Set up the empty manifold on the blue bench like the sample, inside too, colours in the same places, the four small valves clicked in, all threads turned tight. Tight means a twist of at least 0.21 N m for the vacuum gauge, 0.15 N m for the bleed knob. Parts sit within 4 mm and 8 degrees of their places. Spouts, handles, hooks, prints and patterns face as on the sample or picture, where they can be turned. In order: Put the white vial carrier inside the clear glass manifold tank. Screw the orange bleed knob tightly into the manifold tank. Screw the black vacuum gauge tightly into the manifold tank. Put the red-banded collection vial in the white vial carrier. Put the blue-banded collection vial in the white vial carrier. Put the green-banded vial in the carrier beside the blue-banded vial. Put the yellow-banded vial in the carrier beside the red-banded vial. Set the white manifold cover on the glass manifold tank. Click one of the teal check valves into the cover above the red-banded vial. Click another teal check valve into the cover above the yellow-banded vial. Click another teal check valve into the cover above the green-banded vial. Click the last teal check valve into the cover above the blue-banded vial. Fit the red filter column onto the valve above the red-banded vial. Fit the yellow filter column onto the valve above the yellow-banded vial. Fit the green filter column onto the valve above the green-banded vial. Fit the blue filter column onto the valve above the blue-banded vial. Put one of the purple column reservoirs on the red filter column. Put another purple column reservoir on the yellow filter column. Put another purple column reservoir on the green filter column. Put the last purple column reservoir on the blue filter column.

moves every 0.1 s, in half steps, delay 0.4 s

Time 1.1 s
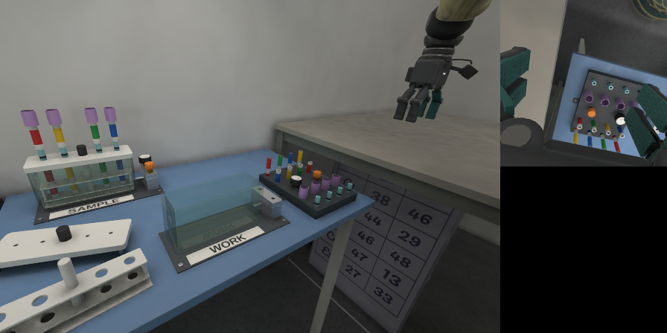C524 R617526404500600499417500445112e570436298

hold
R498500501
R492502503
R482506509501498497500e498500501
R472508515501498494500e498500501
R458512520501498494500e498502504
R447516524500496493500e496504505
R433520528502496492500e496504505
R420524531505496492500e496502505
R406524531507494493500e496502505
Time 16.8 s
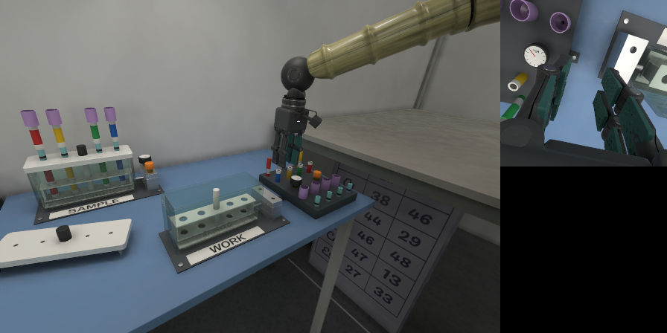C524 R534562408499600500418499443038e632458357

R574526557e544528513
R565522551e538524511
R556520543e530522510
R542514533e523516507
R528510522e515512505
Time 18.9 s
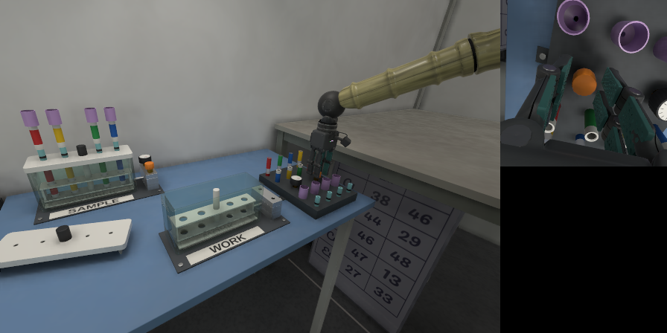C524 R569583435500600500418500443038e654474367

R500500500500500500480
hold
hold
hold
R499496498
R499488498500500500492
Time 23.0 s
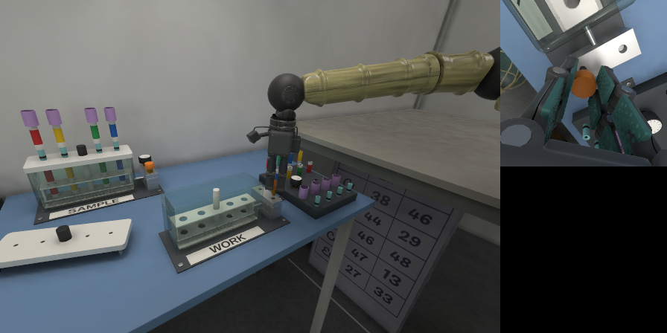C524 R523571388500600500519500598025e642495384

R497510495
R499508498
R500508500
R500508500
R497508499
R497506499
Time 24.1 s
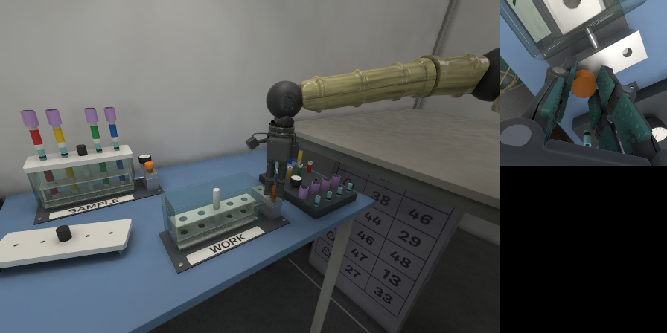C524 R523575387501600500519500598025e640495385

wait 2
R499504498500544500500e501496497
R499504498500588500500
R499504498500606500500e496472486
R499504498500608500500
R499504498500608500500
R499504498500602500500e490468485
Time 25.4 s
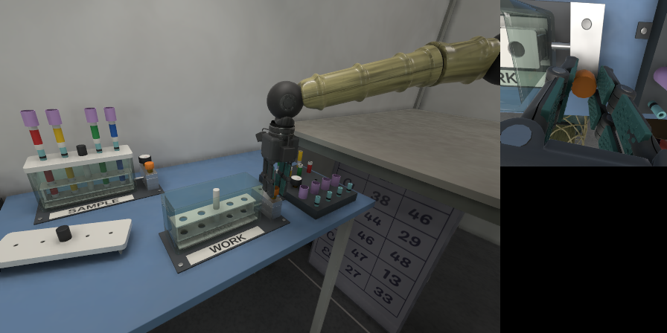C524 R523575387500600500596500528025e638486380

R499504498500540500500e496490493
R499504498500564500500
R499504498498592501500
R499504498498606501500e481460474
R499504498500606500500
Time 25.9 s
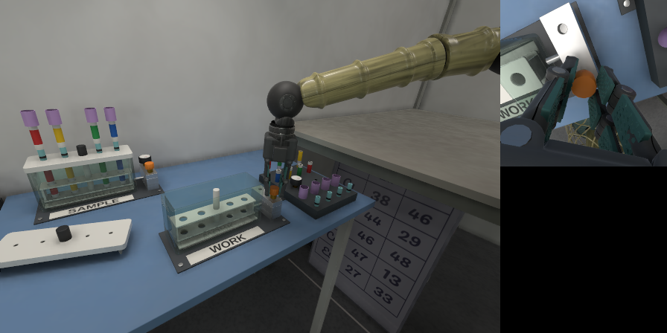C524 R523575387500600500599500488025e637481377

R499504498500606500500e474456467
R499504498499602498500
R499504498498578501500
R499504498500552500500
R499504498499538498500e485486488
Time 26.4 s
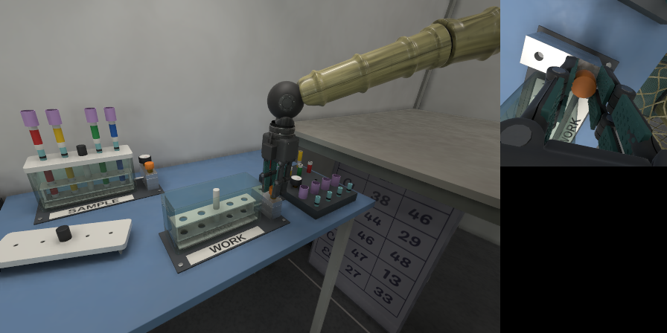C524 R523575387500600500559501419025e633472371

R499504498497536499500
R499504498498536501500
R499504498500540500500
R499504498499564498500
R499506498497592499500e461460461
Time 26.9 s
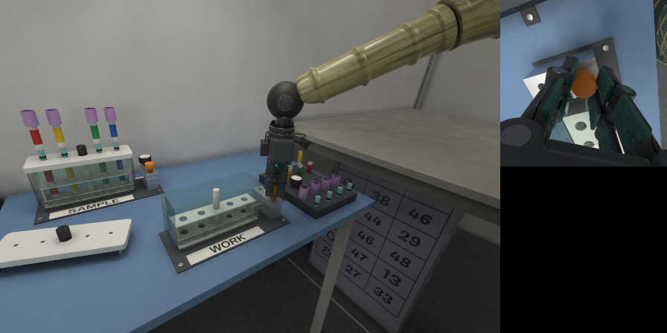C524 R523575387500600501501501400025e628464364

R499506498498604501500
R499506498500606500500e447456446
R498506497499608498500
R499506498497604499500
R499506498500578500500
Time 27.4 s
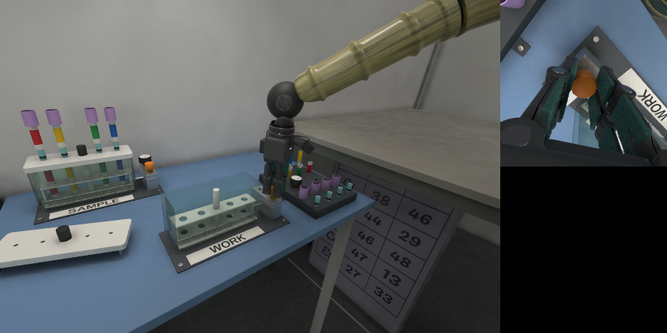C524 R523575387500600500446500416025e621456356

R499506498500550500500e467484471
R499506498500538500500
R497506499500536500500
R496506498500536500500
R496506498500540500500e474492481
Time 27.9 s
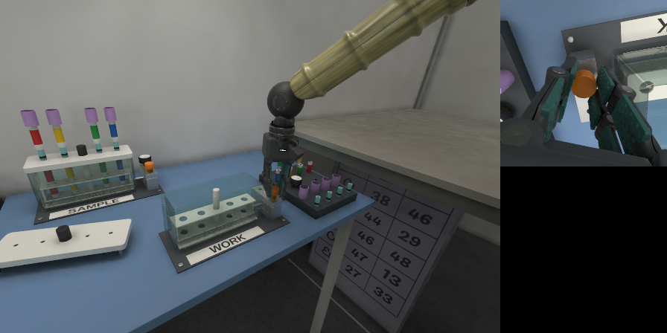C524 R523575387500600500400500491025e607445341

R497506499498564501500
R497506499498590501500
R496506498500604500500
R496506498500608500500e419488433
R497506499499606498500
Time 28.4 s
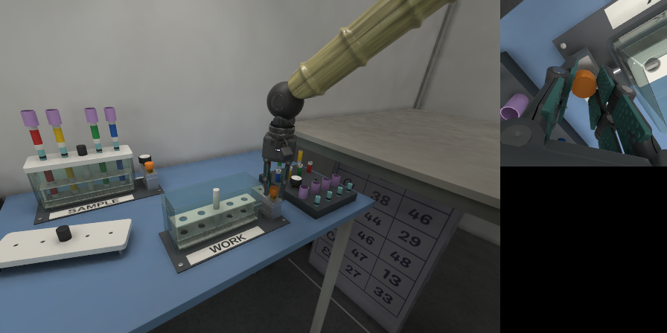C524 R523575387500600501404500527025e601442335

R497506499499602498500e422500440
R497506499501578497500
R497506499501550497500
R497506499500538500500
R497506499500536500500
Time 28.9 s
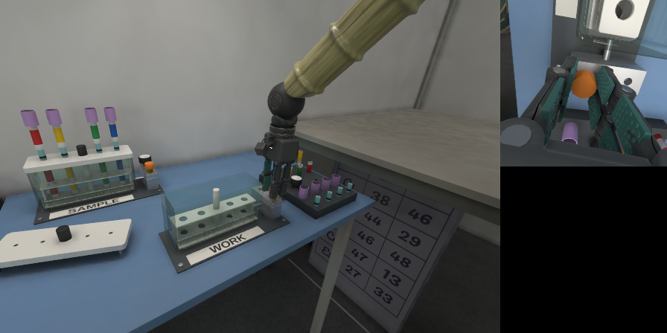C524 R523575387499600500464500593025e583438319

R497506499500534500500
R497506499500540500500e469506482
R497506499500566500500
R497508499500584500500
R497506499500558500500
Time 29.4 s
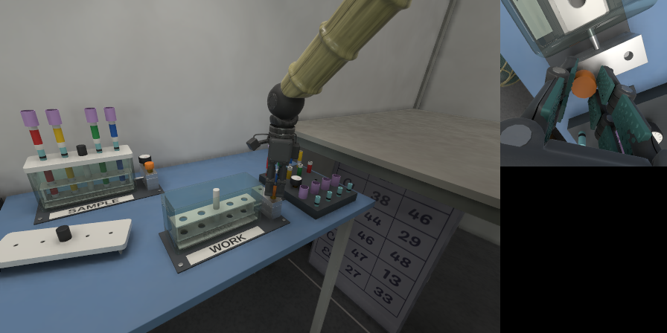C524 R523575387500600500515500599025e572439310

R497506499500522500500
hold
hold
R498500501500500500500
hold
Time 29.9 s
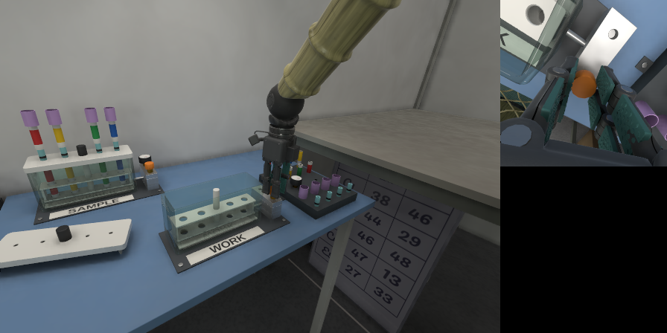C524 R523575387500600501564500577025e560441301

hold
hold
R500500500500500500500
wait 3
R500500500500500500511
hold
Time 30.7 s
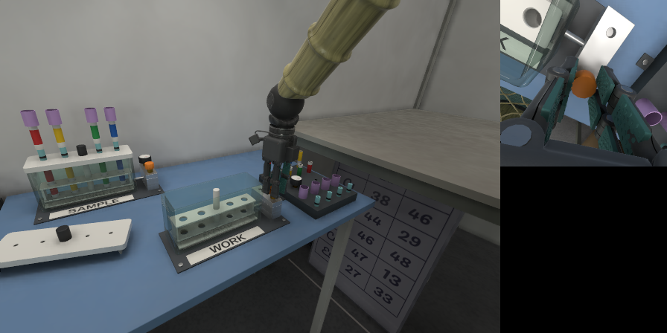C524 R523575387500600500566500575025e559442300

hold
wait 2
R499502498500470500500
R497506499499426498500
R501504502500400500500e572486561
R501502502500396500500
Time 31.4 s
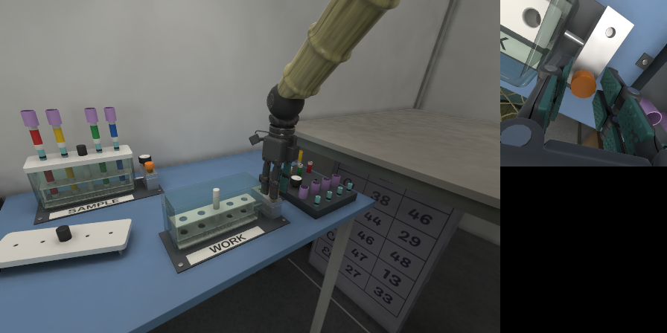C524 R523575387500600500566500575036e559442300

R500498500500396500500e581490565
R499498498500394500500
R500500500500394500500
R500500500500394500500e577508565
R499498498500394500500
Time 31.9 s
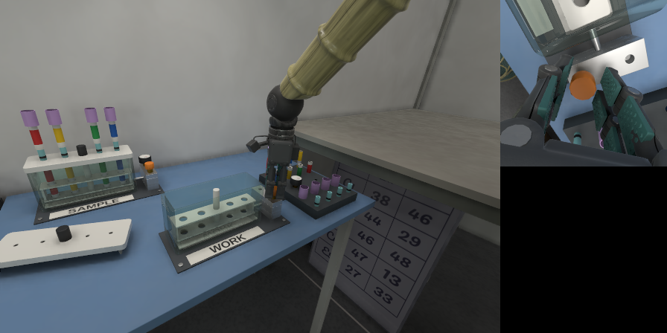C524 R523576387500600500496500600036e572439311

R500500500500394500500
R500500500500394500500e574524569
R499500498500396500500
R500500500500396500500
R500500500500394500500e569540568
